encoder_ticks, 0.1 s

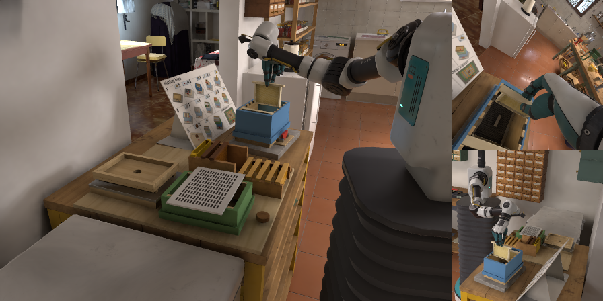R joints 27 62 68 16 -101 82, 335 -752 247, 3 -2 -100, -35 -94 1, 10, tips 15 34 125, 23 59 126, 7 59 126, -10 43 56, -22 42 51. Torso joints 434. Base. Camera 311 626 572, 13 -90 -42, -99 -14 1
2357,2754,2826,2229,897,2984,10,15,34,125,23,59,126,7,59,126,-10,43,56,-22,42,51,434,0,0,2048

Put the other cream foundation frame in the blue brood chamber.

2305,2745,2821,2244,941,3015,0,18,62,114,21,44,120,5,45,119,-10,43,56,-22,42,51,434,0,0,2048
